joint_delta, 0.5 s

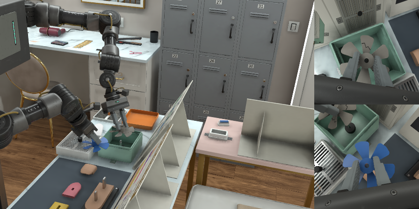R joints 55 24 -64 99 -68 -34 -93, 543 -51 142, 30 43 -85, 82 -57 0, 27. L joints 87 26 -122 99 -30 -25 -62, 590 118 122, 43 -30 -85, -58 -82 0, 29. Torso joints 904. Camera 1083 -1203 917, -22 87 -44, 96 27 5

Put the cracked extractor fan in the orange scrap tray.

R536333460302566479443473 L517628479545508478522471
